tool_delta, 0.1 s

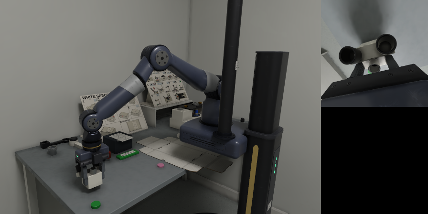R -240 448 749, 0 100 0, 73 0 69, 56. Base. Camera 1265, 0 22 97, 100 -2 0

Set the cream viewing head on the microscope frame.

R518546476500501489490 B500500500
